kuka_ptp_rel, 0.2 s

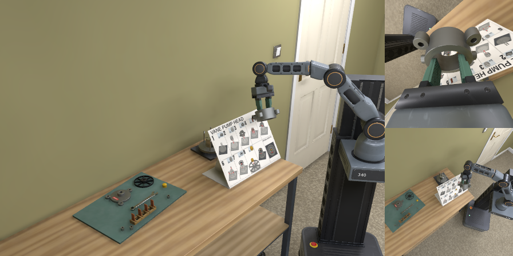R joints 95 36 58 15 97 55, 63 -521 354, 27 16 -95, 51 -86 1, 39. Torso joints 572. Base. Camera 1852 -568 1097, -89 -15 -43, -16 99 -2

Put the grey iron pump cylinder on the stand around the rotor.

GRIP(60.4)
SET_base({forward -4.7, left 0.0, turn_left 0.86})
